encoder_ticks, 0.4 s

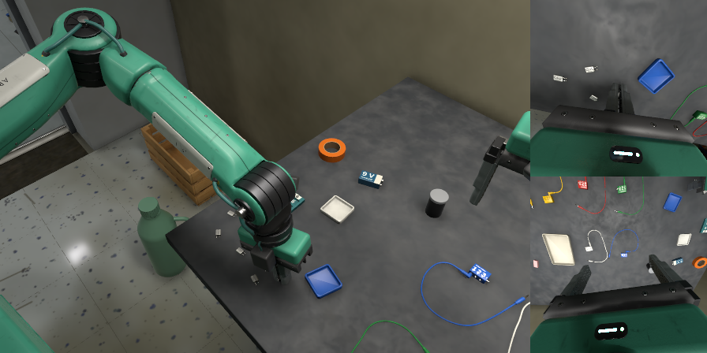R joints 123 54 -110 93 -71 97 -143, 591 -362 1073, 0 0 -100, 0 100 0, 110. L joints 96 10 -108 104 -90 65 100, 471 -83 814, 2 -13 -99, 10 -99 13, 3. Torso joints 540. Camera 165 -330 1497, 51 45 -73, 62 -78 -5
3453,2666,802,3106,1244,3153,416,110,3138,2158,824,3236,1021,2790,3184,3,540

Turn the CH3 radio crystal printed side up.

3452,2667,801,3106,1243,3152,415,110,3108,2237,837,3296,954,2675,3188,17,540
